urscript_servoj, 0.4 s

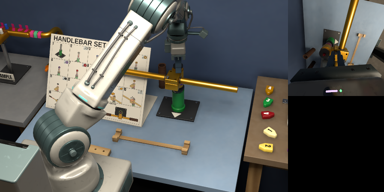R joints 39 46 37 89 -32 56 -98, 612 -147 1007, 1 -1 -100, -96 -28 -1, 8. Torso joints 607. Base. Camera -553 -461 1860, 73 28 -63, 31 -95 -6
servoj([0.6851, 0.8048, 0.6531, 1.5512, -0.5643, 0.9695, -1.7083])
rq_move(238)
set_torso([0.607])
set_base([0.000, 0.000, 0.0000])

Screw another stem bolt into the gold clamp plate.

servoj([0.6826, 0.8061, 0.6530, 1.5387, -0.5610, 0.9871, -1.7125])
rq_move(255)
set_base([0.000, 0.000, -0.0006])
